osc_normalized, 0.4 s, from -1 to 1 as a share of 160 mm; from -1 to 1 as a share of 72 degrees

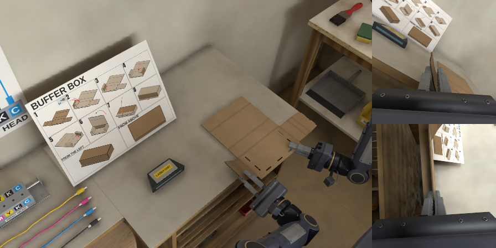R 518 -70 2, 91 42 1, -1 0 100, 3. L 525 162 54, 100 0 0, 0 -87 50, 13. Base. Camera 212 695 1096, 45 -40 -80, -66 -75 2

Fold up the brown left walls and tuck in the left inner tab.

[0.000, 0.000, 0.000, 0.000, 0.000, 0.000, 1.00, -0.004, -0.055, 0.077, -0.001, 0.002, 0.002, 1.00, 0.000, 0.000, 0.000]
